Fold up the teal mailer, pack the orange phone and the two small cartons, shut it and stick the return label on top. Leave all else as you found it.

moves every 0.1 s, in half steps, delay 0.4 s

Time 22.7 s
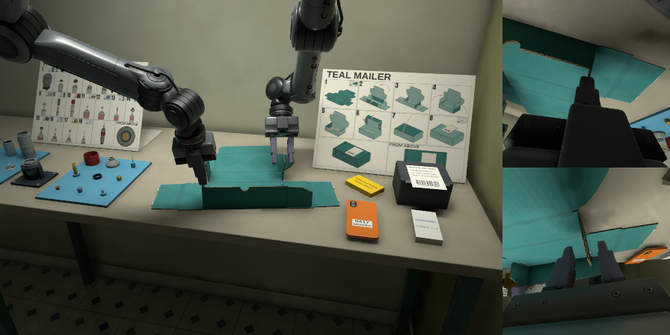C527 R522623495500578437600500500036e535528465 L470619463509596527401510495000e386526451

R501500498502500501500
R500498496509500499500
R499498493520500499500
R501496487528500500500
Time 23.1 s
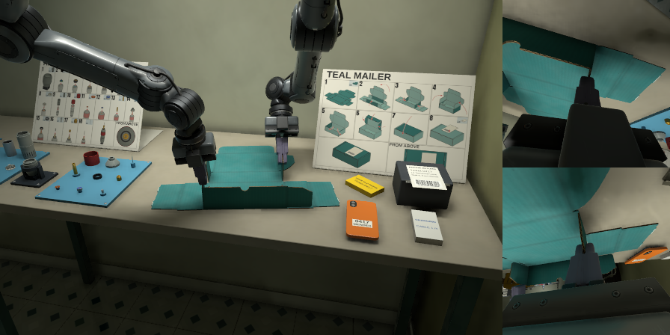C527 R522623495500578437600500500002e535528465 L470619463509596527401510495000e386526451

R502496484534500501500
R503496482536500502500
R503498482537500500500e524524393
R503498482539500500500
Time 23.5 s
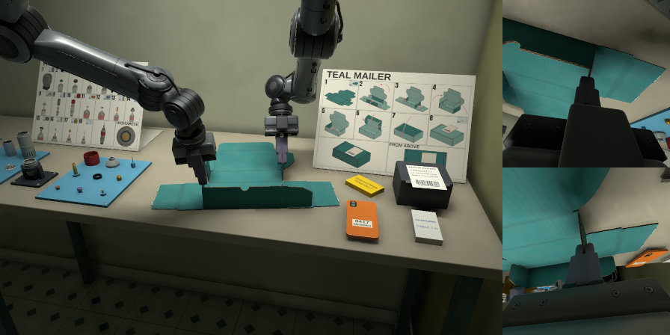C527 R522623494501582443600500501002e534532458 L470619464509596527401510495000e386526451

R502498484540498501500
R502500484540498501500
R500502483541498499500
R500502483541498499500
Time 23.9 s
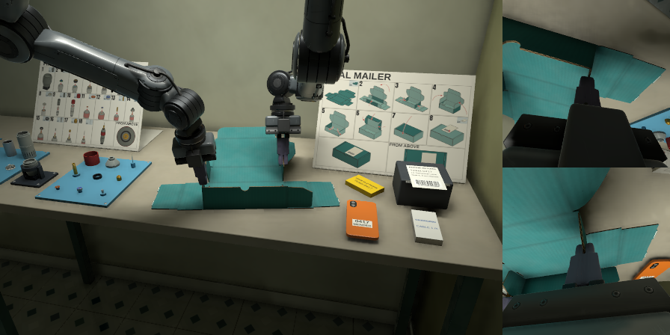C527 R523622491501594467600499500002e535539436 L470619464509596526401511496000e386526451

R500504483540498501500
R501506481539498500500e609448492
R501508481539498500500e584454501
R501510481538496502500e555464507
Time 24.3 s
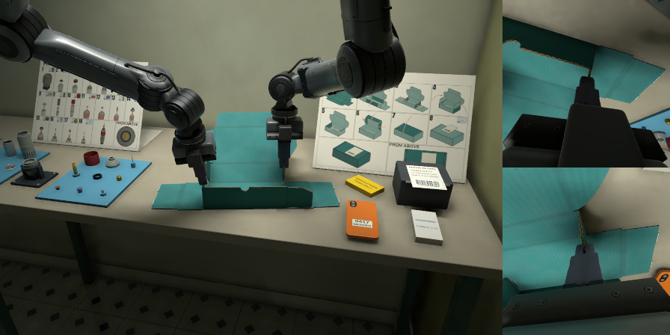C527 R523621487501600496600499500002e557537418 L470619463509596527401511496000e386526451

R501510481540496501500e531478504
R502512484540496501500e506496496
R502512484539496499500
R503514486539498499500
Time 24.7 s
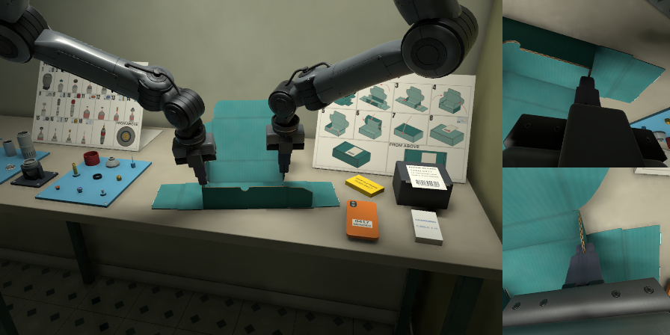C527 R522622483500596529600500499002e583525416 L470619464509596527401510496000e386526451

R503514486539498499500
R504514489535498499500
R505512493527500498500
R503516497520500497500
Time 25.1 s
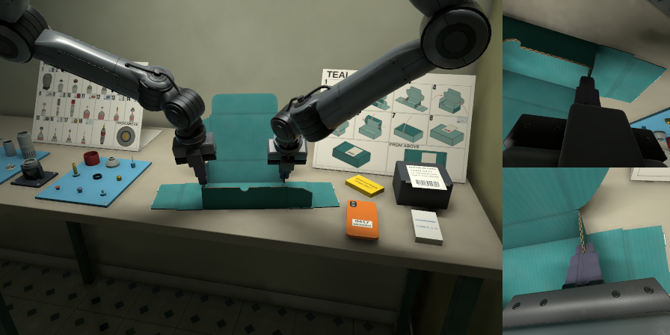C527 R522624480499585553600501500002e583525414 L470619464509596527401510495000e386526451

R503518497513498499500 L497506497497500501500
R504516500 L483484500492502503500
L463464500487502506500
R504514501 L439474501485502505500
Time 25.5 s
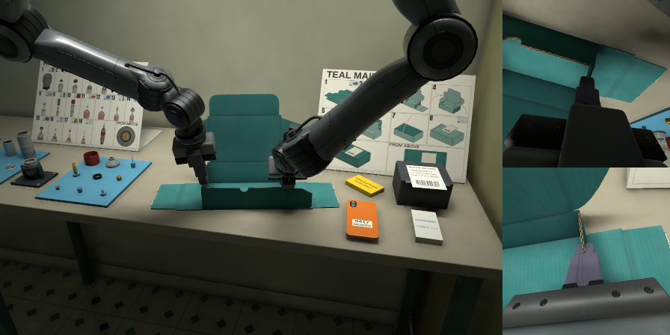C527 R522627477500569573600501500002e575529409 L470619464509596527401511495000e386526451

L423498499485502505500
L416512501487504506500
L419518504487504506500
L421524514485502505500
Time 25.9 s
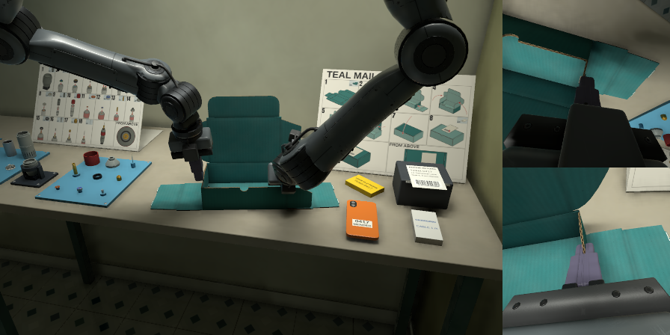C527 R522628477499563577600501501002e572530408 L467615464507597522400508496000e382526447

L426530522485502505500
L432536531487502506500
L440536532488502504500
L462520519492502503500
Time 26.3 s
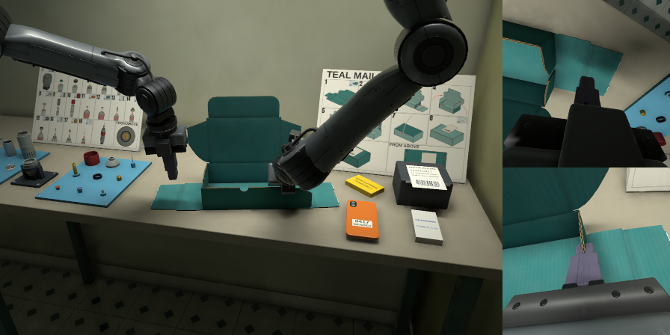C527 R522628477499563578600501501002e572530408 L447617465503599510400504498000e370522444

hold
L499502497
hold
L498504499
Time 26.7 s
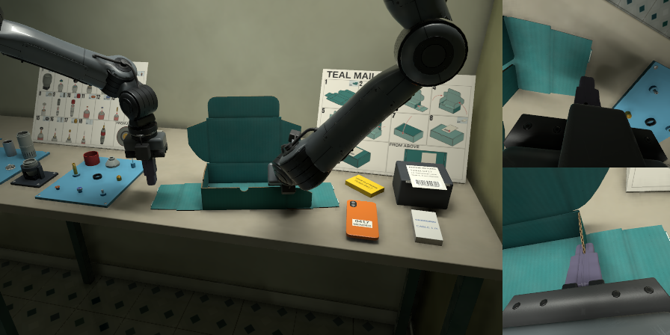C527 R522628477499563578600501501002e572530408 L433625471500600500400500499000e369520446

L498520499500502500500
L496536499
L499538497
L503532499
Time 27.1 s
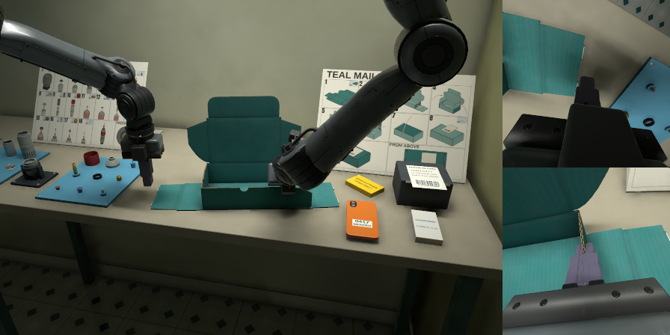C527 R522628477499563578600501501002e572530408 L433625471500600500400500499000e369520446

L501524498
L502516501
L508508501
L515500500
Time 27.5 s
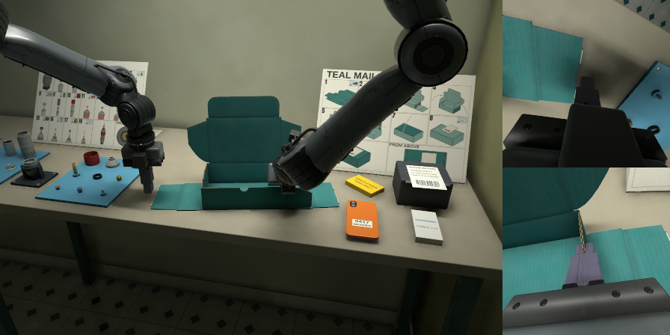C527 R522628477499563578600501501002e572530408 L433632471500600500400500500000e372522446

L513496499
L509492499
L509488499500500494500
L511484500500500489500
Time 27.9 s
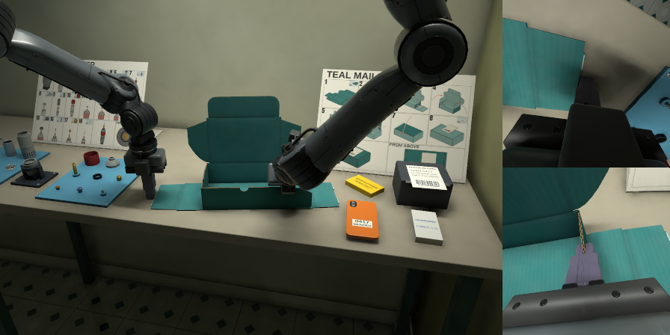C527 R522628477499563578600501501002e572530408 L434635471500600500400500500000e374523446

L513478501500500483500
L514476502501500477500
L517474500500500472500
L522474500501500470500
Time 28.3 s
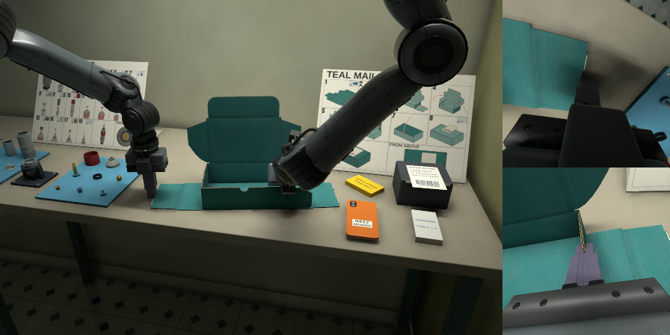C527 R522628477499563578600501501002e572530408 L434634471500600500400500500000e374523446

L525478502501500470500
L532484502501500470500
L539496500501500477500
L545504501500500485540
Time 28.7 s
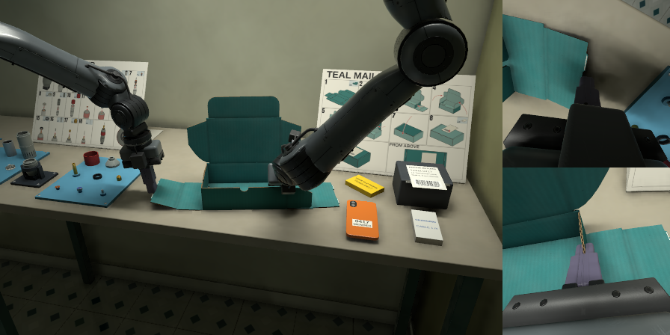C527 R522628476499563577600501501002e572530408 L435629471514599500401514500000e367519444

L541504499504498495540
L532494500511496504540
L525478497516496504540
L516466498517494500540
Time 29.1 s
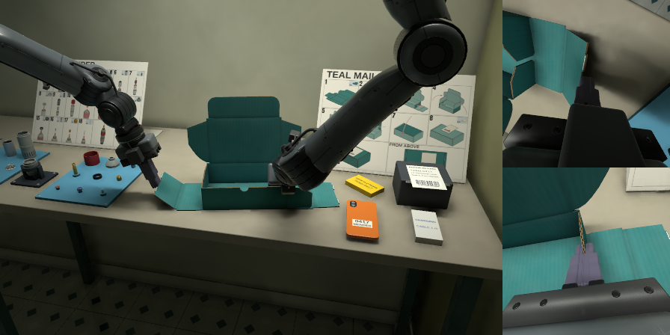C527 R522628476499563577600501501002e572530408 L440626471532595500405532500000e362517441

L526460500520494499533
L537462500522494500500
L534472501521494496500
L540480501520494489500
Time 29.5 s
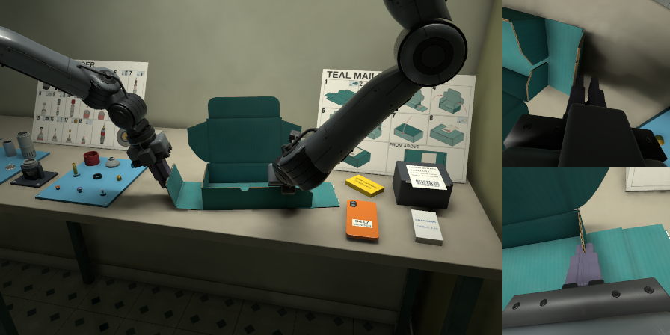C527 R522628476499563577600501501002e572530408 L446625471531595507405531500017e364519440

L550490499517494485500
L558498500513494484500
L559506498507496488500
L556510499505498493500
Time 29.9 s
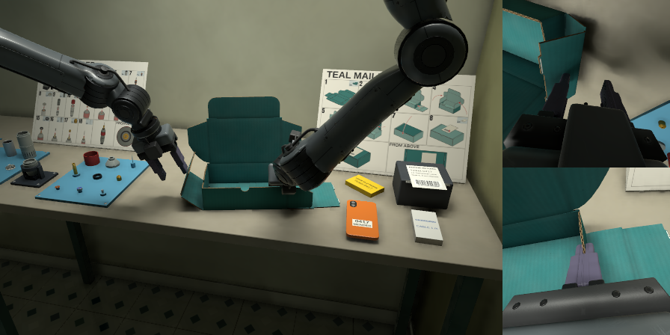C527 R522628476499563577600501501002e572530408 L452617471532592523405533500050e361519436

L552510499505500504500
L546510499504500517490
L530510501504498521500
L512510503504498523500
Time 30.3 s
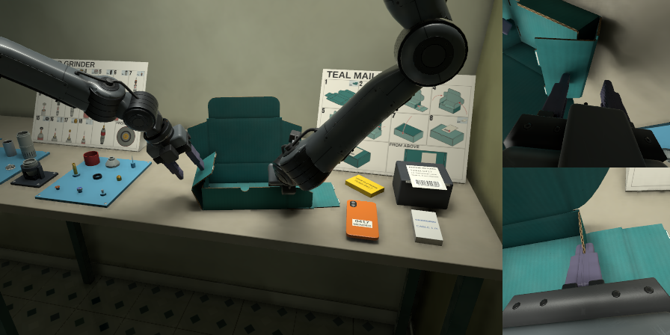C527 R522628476499563577600501501002e572530408 L464616471540585533409543500050e366523433

L500512504502500527500
L500514506504498527500
L497518512507498531500
L493526517509498532500
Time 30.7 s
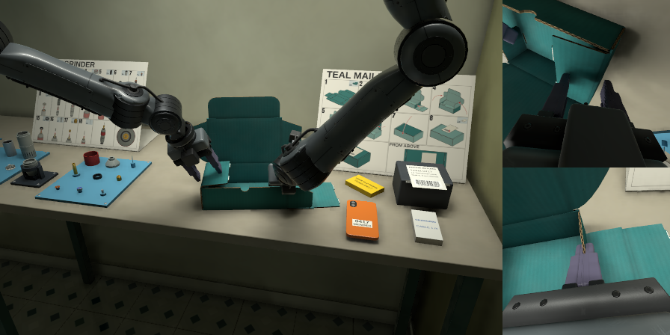C527 R522628476499563577600501501002e572530408 L474618471531588537406533500050e379530435

L491532522511498526500
L487536523513500520500
L478538522514500519500
L474534517513500520500
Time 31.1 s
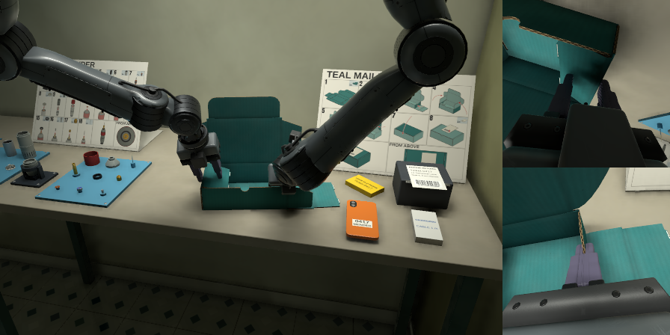C527 R522628476499563577600501501002e572530408 L474621472513591540401514500041e386531439

L480520511
L492506503502500505500
L494502500
L496502499500500500460
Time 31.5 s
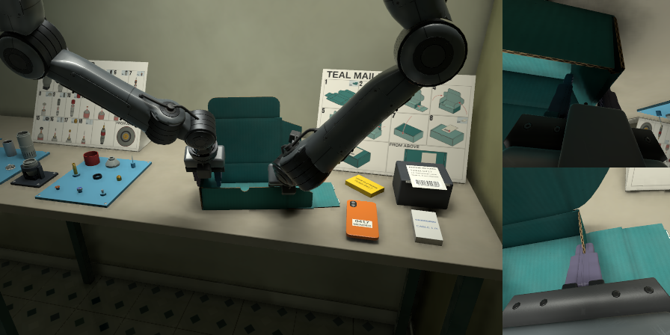C527 R522628476499563577600501500002e572530408 L472628477498588548400497500041e397532444

hold
hold
L498500499
L496500500
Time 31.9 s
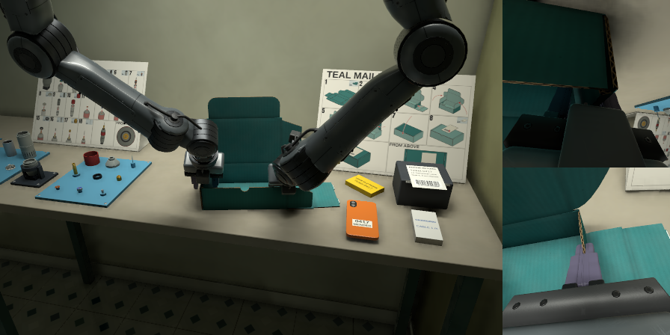C527 R522628476499563577600501500002e572530408 L470631478493585552400491500041e400532445

hold
hold
hold
hold
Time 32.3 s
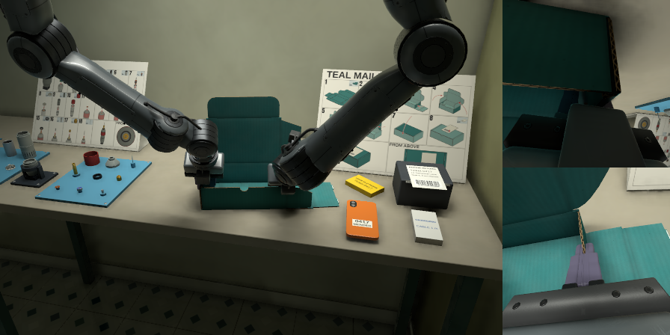C527 R522628476499564577600501501002e572530408 L470631478493585552400492500019e400532445

R506504502494502498506 L499506504505500504506
R506500502493502497500 L497508507510500506500
R506498502 L498510510517500507500
L498512510517500505500
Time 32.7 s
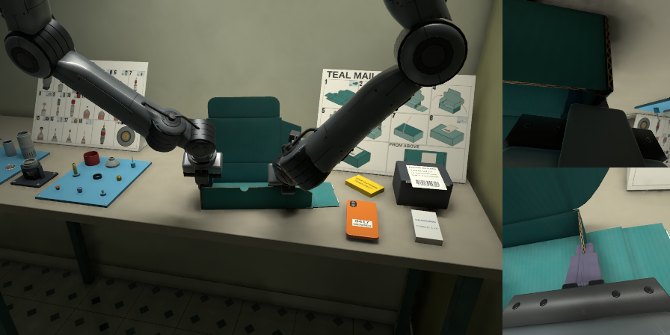C527 R522628476499564577600501501002e572530408 L469631478494586552400493500014e399532445

L498516510517500505506
L498520510516500504500
L499524508514502503506
L499526508516502504500
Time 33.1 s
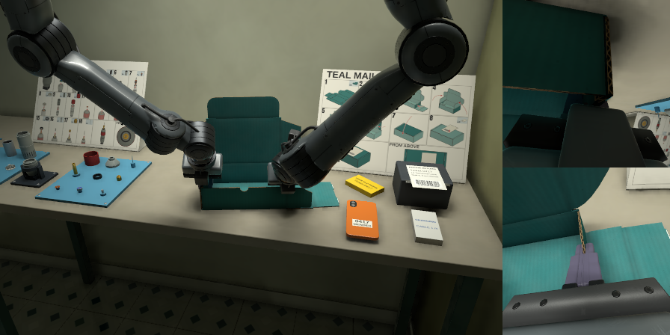C527 R522628476499565576600500500002e573530408 L469631479495583555400493501015e401532446

L497526507
R504500501500500500518 L497528507516500504513
hold
L497526507516500504500
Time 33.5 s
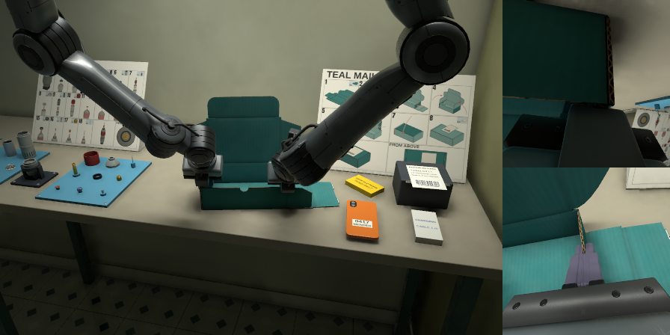C527 R522628476500566575600500500002e573529409 L469631479494581558400493500016e403532447

hold
L496526509
hold
R504498501
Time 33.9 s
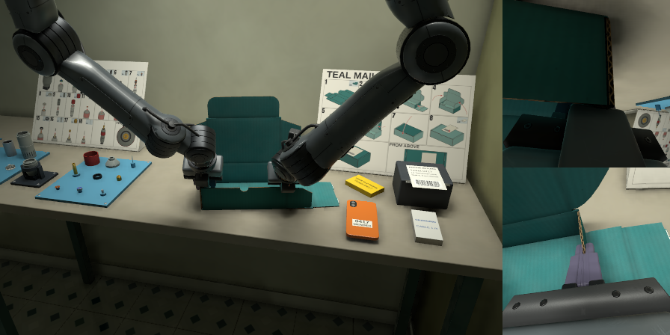C527 R522628476499566575600500500002e574529409 L470631479495582557400493501029e403532447

R503496497
R503490493 L496524509516498502500
R502484484 L498506506510496496500
R504480478 L500490504506496490500
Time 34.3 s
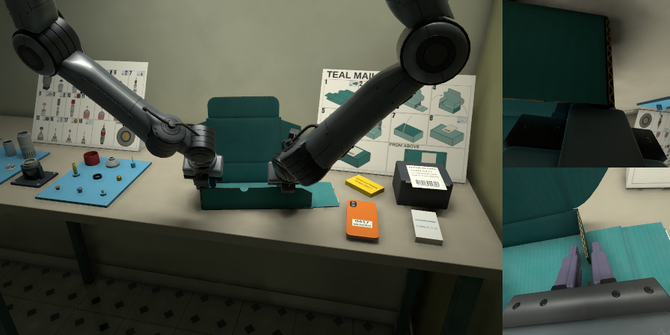C527 R522628476500566575600500500020e574530409 L470631479495582557400492502029e402532447

R500486485 L500488504507498492500
hold
hold
L501498503
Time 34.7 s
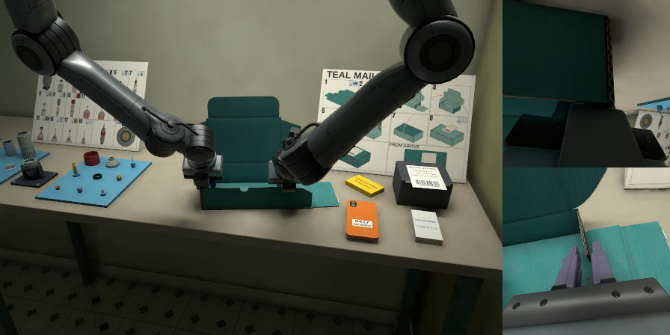C527 R523626474500566575600500500020e575529407 L470631479496582556400494501029e401532447

hold
hold
hold
R499500502
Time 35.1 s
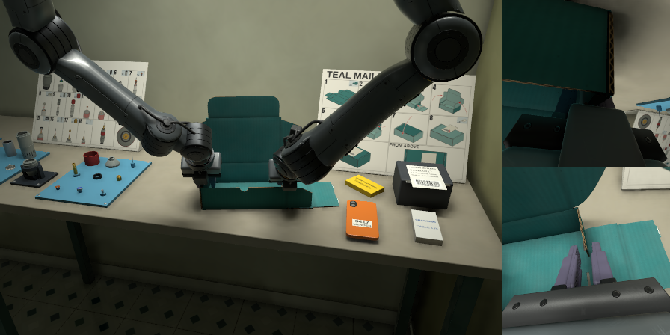C527 R523624472500566575600500500020e576528406 L470629479499581558400498501029e400531448

hold
hold
hold
R499478470503500499500 L500502500498500499472
R499456439503500499480
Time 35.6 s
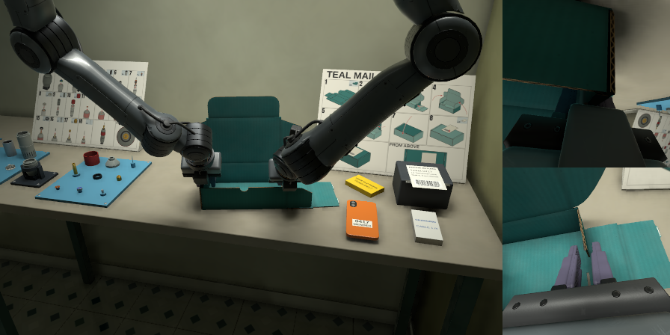C527 R523624473500566575600500500020e576528406 L470629480498581559400498500029e400531448

R506462431489500500500
R516474444474500500500
R522482451468500500500
R523490449466500499500
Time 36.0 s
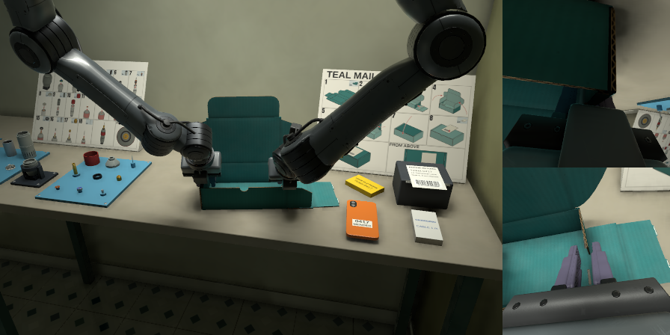C527 R522621468500566575600500500020e577527405 L470629480499581559400498500029e400531448

R521502448466500499500
R519516452466500499500
R510540465465500501500 L500504500
R504554484470502501500 L500508500
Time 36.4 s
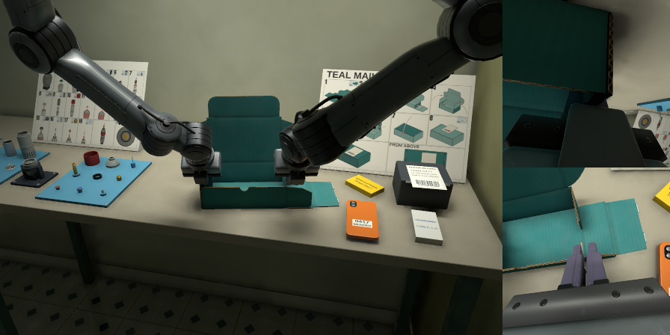C527 R526615455500579562600500500002e586520401 L470629480499581558400498501013e400531448

R514536514481502499500 L500508500
R522512537
R519500549
R504500549
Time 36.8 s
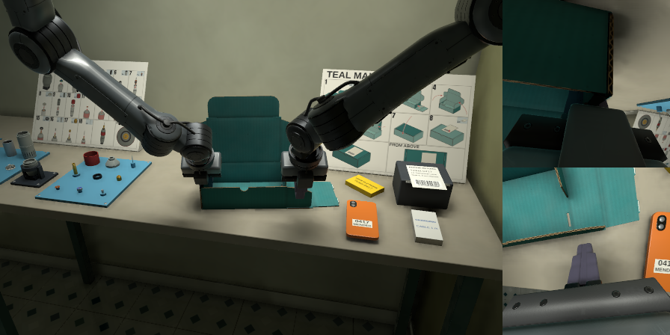C527 R529621447500592540600500500000e593515404 L470629480499581558400498500013e400531448

R486500550
R471500551
R459498542 L498508499
R454498529
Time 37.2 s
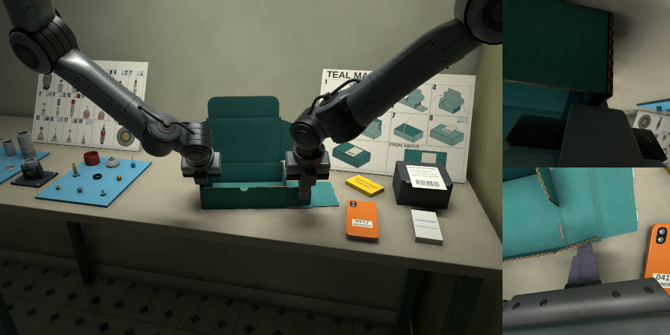C527 R532624454501594534600500499000e594514408 L470629480499581558400499500013e400531448

R454500514
R454500507
R455502493
R459502484
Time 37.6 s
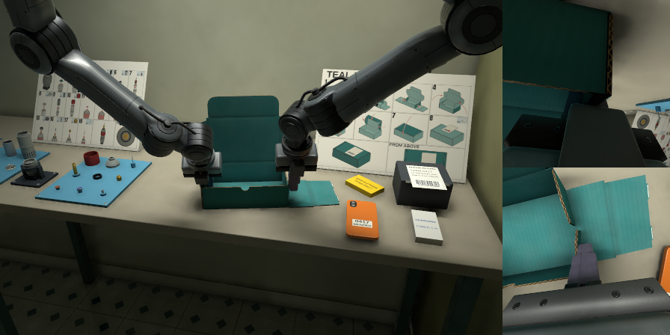C527 R526624464501594534600499499000e591518412 L470629480498581558400499499013e400531448

R470500479
R480500479
R491500484
R500496496
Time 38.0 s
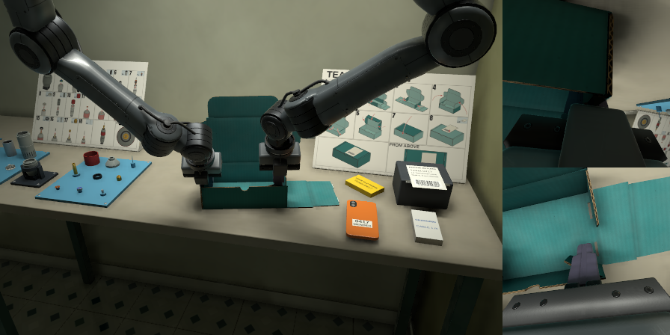C527 R516624464501594534600500500000e584523413 L470629480499581559400499500013e400531448

R512466507491500501500
R531438519482500501500
R562448527482500501500e542462470
R585476530483500500500e528470457
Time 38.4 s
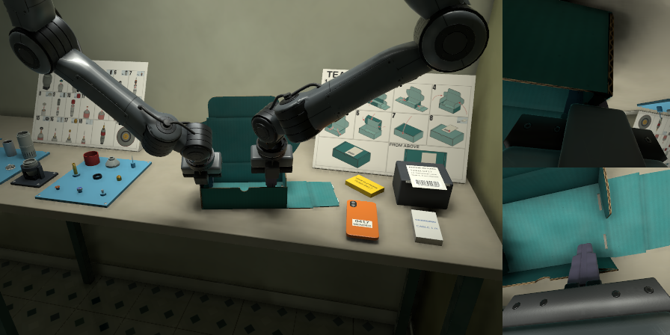C527 R512624461501594534600500499000e582525413 L470629480499581558400499500013e400531448

R599500522481500499500e514480465
R601514517481498499500e507490481
R603524511480498501500e505494498
R601530511480500501500e506498513
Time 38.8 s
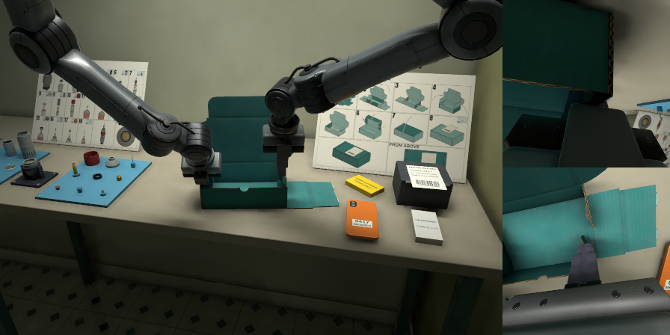C527 R522614466500597524600500499000e589520410 L470629480499581558400499500013e400531448

R596540508481500499500e505502526
R586548506483500500500e500506532
R555532503489500500500
hold
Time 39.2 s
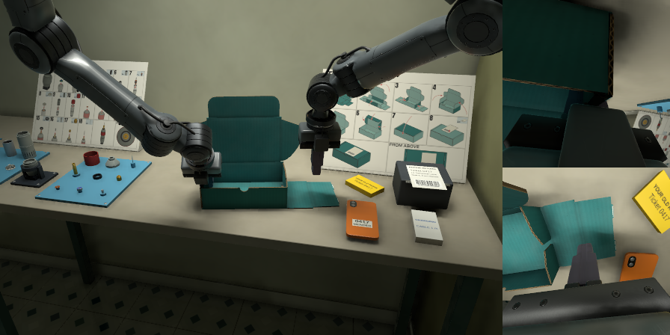C527 R547618470500600508600500500000e591516407 L470629480499581559400499500013e400531448

R501502498
hold
hold
hold
